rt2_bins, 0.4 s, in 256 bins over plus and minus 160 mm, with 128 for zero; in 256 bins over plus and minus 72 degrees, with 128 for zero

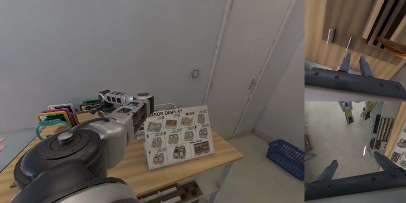R 322 -110 405, 0 0 -100, 0 100 0, 110. L 182 677 135, 0 0 -100, 18 98 0, 28. Base. Head 55 25. Camera 90 76 562, 52 74 -42, 82 -57 0

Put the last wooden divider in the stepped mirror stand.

0 128 128 128 128 128 128 0 129 128 128 128 128 128 191 118 128 129 128 128
